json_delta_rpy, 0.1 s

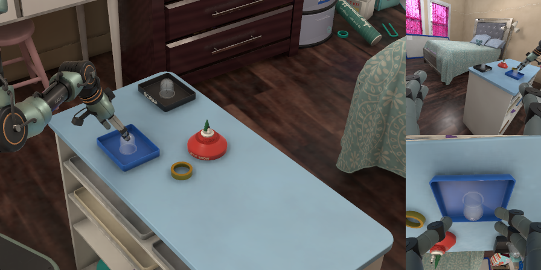R 338 -342 89, 39 -15 -91, 36 93 0, 60, tips 0 -39 146, 12 38 146, -12 38 147. L 495 356 224, 39 -92 -7, -91 -39 9, 126, tips 0 75 145, 12 -74 147, -12 -74 147. Base. Camera -797 -1260 1201, 68 39 -62, 50 -86 1

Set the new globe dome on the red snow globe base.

{"right": {"position": {"x": 4.3, "y": -2.0, "z": -9.4}, "grip": 0.43}}
